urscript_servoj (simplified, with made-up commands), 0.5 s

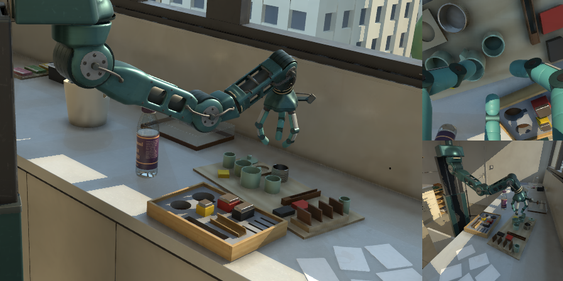R joints -14 58 61 25 -87 145, 657 191 1039, 0 0 -100, -57 -82 0, 45, tips 0 -31 152, 27 15 152, -27 16 152. Torso joints 693. Base. Camera -145 -1353 1663, 34 87 -35, 94 -34 7
servoj([-0.2422, 1.0075, 1.0673, 0.4402, -1.5186, 2.5261])
rq_move(177)
set_thumb([0.000, -0.031, 0.152])
set_index([0.027, 0.015, 0.152])
set_middle([-0.027, 0.016, 0.152])
set_torso([0.693])
set_base([0.000, 0.000, 0.0000])

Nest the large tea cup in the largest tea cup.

servoj([-0.2419, 1.0053, 1.0669, 0.4402, -1.5175, 2.5254])
set_thumb([0.000, -0.030, 0.152])
set_index([0.027, 0.016, 0.152])
set_torso([0.636])
